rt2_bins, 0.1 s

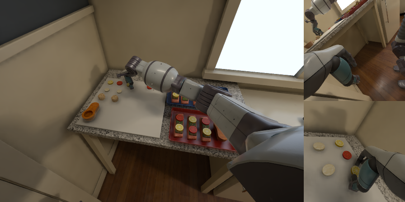R 877 -209 911, 1 -1 -100, 100 0 1, 20, tips 24 30 133, 25 86 135, 9 54 86. L 271 244 787, 5 -7 -100, -49 87 -8, 35, tips 22 -30 153, 30 -85 155, 6 -86 154. Base. Head -25 46. Camera 112 -34 1541, 63 -29 -72, -42 -91 0

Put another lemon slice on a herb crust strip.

0 128 128 136 128 128 128 215 128 128 128 128 128 128 128 128 128 128 128 128 128 128 128 181 128 128 128 128 128 128 128 128 128 128 128 128 128 128
